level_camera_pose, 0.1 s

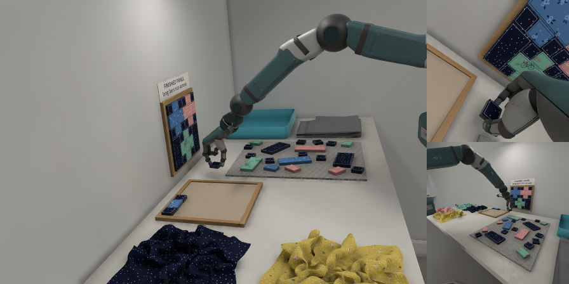R -41 460 1202, 0 100 0, -87 0 50, 19, tips 15 22 124, 15 68 125, 7 43 72. Base. Camera 518, -3 30 95, 99 10 0
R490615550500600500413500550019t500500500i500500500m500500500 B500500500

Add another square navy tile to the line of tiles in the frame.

R482615539500600499410500543004t500503499i500498500
